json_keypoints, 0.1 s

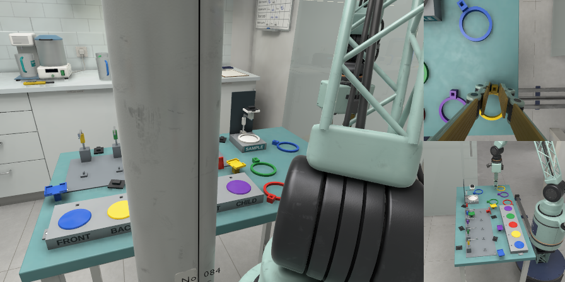R 415 -380 27, 0 0 -100, -16 -99 0, 24. Base. Camera -149 235 411, 85 -32 -41, -34 -94 2
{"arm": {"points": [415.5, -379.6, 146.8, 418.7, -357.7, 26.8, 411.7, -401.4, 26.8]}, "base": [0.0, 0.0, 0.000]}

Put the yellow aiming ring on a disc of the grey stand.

{"arm": {"points": [414.7, -379.5, 145.6, 417.3, -364.1, 25.6, 412.3, -395.4, 25.7]}}
